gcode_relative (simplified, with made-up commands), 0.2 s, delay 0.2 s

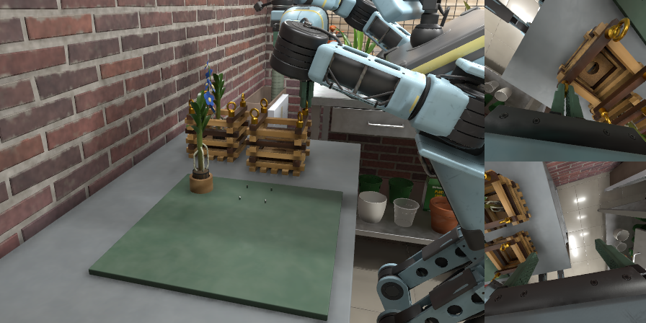R 533 -284 287, 0 0 -100, 0 -100 0, 110. L 411 -68 167, 0 0 -100, 88 47 0, 5. Base. Camera 253 1066 433, 27 -89 -36, -96 -29 0

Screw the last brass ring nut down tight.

T2 G91 G1 X-0.9 Y-0.1 Z0.4 A-0.2 B0.0 C-2.7 S39.4
